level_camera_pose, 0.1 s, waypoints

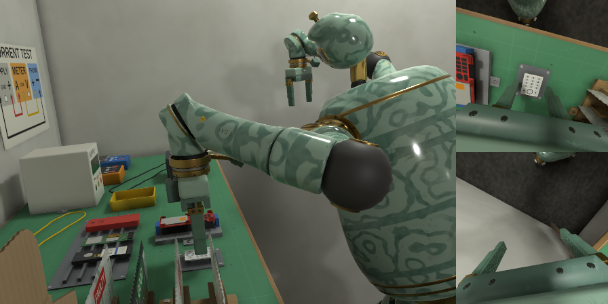R 252 171 1614, 0 100 0, -66 0 -75, 110. L -79 299 711, 0 100 0, 12 0 -99, 53. Base. Camera 338, -2 20 98, 100 10 0
R563543653500600500434500425110 L480575428500600500512500401053 B500500500

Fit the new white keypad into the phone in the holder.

L480576428499600500511500401053
